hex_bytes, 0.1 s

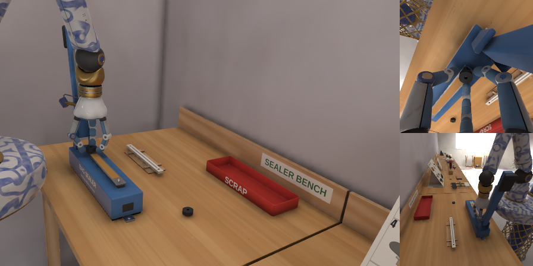R -276 400 941, 0 100 -1, 76 1 65, 33, tips 0 -25 146, 21 13 147, -21 12 147. Base. Camera 490, 3 33 94, 100 -9 0

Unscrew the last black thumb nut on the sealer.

8077F78038017FF7DFD528008108028008008008047FD80D800800800
